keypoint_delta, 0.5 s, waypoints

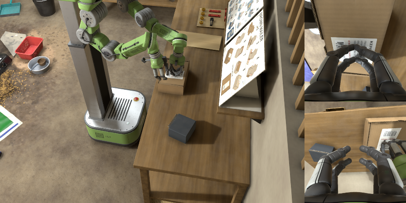R 15 1286 1289, 27 96 -7, 24 0 97, 21, tips 18 -18 147, 18 18 147, -18 18 146, -18 -18 147. L 92 1395 1424, -8 100 2, 97 8 -23, 0, tips 19 3 146, 18 -7 147, -18 -4 146, -18 6 145. Base. Camera 2286, -3 76 65, 100 4 0

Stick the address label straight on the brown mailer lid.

R503502498501501504499501495t500501500i500500500m500500500r500500500 L490488503497501501497501501t500485493i500525487m500522488r500479489 B500500500
